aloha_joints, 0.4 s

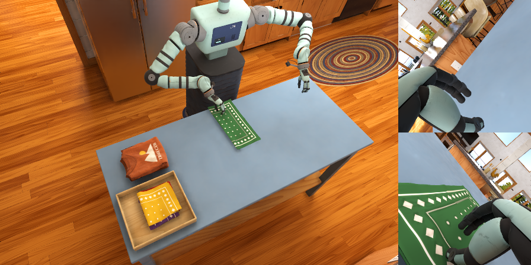R joints 19 58 -53 134 12 -67 84, 380 -161 859, 29 10 -95, 90 31 31, 32, tips 13 18 104, 18 63 105, 4 62 105. L joints 34 79 -37 119 58 -56 66, 502 308 972, 20 -3 -98, -97 15 -21, 34, tips 12 -16 104, 18 -63 105, 3 -62 105. Torso joints 280. Base. Camera 1230 -733 2098, -50 26 -82, 42 91 3
[0.590, 1.383, -0.646, 2.074, 1.007, -0.985, 1.148, 0.42, 0.012, -0.016, 0.104, 0.018, -0.063, 0.105, 0.003, -0.062, 0.105, 0.326, 1.016, -0.928, 2.333, 0.216, -1.163, 1.467, 0.39, 0.013, 0.018, 0.104, 0.018, 0.063, 0.105, 0.004, 0.062, 0.105, 0.280, 0.000, 0.000, 0.000]

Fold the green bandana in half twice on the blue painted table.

[0.591, 1.383, -0.646, 2.074, 1.008, -0.986, 1.148, 0.42, 0.012, -0.016, 0.104, 0.018, -0.063, 0.105, 0.003, -0.062, 0.105, 0.302, 1.015, -0.933, 2.355, 0.195, -1.172, 1.467, 0.46, 0.013, 0.013, 0.105, 0.018, 0.063, 0.105, 0.004, 0.062, 0.105, 0.280, 0.000, 0.000, 0.000]
